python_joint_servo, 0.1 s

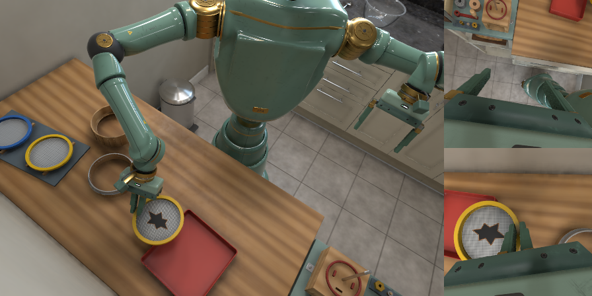R joints 94 56 -112 94 -140 63 51, 575 -367 102, 48 -14 -86, -24 -97 2, 9. L joints 68 76 -35 135 -122 114 -14, 367 288 321, 34 -21 -92, -55 -83 -2, 110. Torso joints 385. Base. Camera 849 -188 891, -55 6 -83, -7 99 12
right.servo_j([1.648, 0.972, -1.955, 1.648, -2.443, 1.092, 0.893])
right.gripper.move(0.009)
left.servo_j([1.184, 1.334, -0.607, 2.364, -2.123, 1.994, -0.253])
left.gripper.move(0.110)
torso.move(0.385)
base.move(0.000, 0.000, 0.000)

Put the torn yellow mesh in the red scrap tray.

right.servo_j([1.635, 0.794, -1.933, 1.506, -2.408, 1.108, 0.896])
right.gripper.move(0.000)
left.servo_j([1.183, 1.335, -0.605, 2.363, -2.121, 1.992, -0.253])
